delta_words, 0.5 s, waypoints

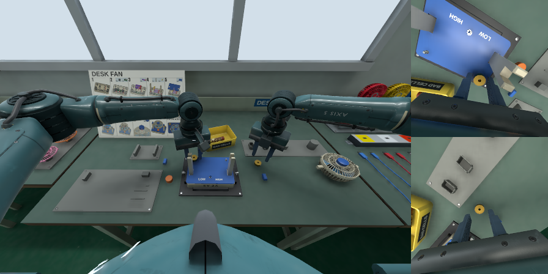R 206 389 333, 0 100 0, 81 0 -58, 39. L -42 391 326, 0 100 0, -97 0 -25, 33. Base. Head 0 42. Camera 447, 0 67 74, 100 0 0

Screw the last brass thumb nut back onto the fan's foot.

R right 0 L near 1 ccw 65 B500500500 E500500
